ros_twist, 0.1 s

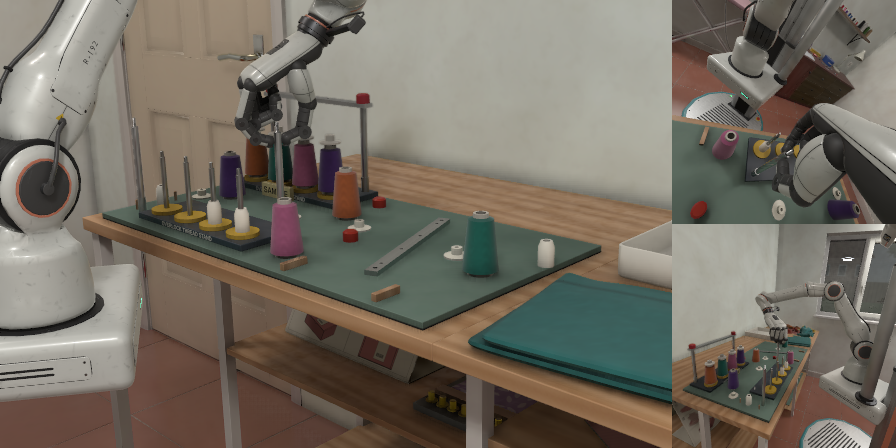R 420 326 168, 0 0 -100, -99 -12 0, 1, tips 24 50 155, 26 81 156, 9 64 89, -15 61 79, -31 60 72. Base. Camera 281 -1173 466, 15 95 -28, 99 -16 -3

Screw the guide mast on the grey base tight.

twist: {linear: {x: -0.002, y: -0.005, z: 0.000}, angular: {x: -0.02, y: 0.00, z: 0.73}}
gripper: {position: 0.003}
thumb: {thumb_x: 0.001, thumb_y: -0.017, thumb_z: 0.002}
index: {index_x: -0.001, index_y: 0.019, index_z: 0.000}
middle: {middle_x: 0.000, middle_y: 0.000, middle_z: 0.000}
ring: {ring_x: 0.000, ring_y: 0.000, ring_z: 0.000}
little: {little_x: 0.000, little_y: 0.000, little_z: 0.000}
cmd_vel: {linear: {x: 0.000, y: 0.000}, angular: {z: 0.00}}
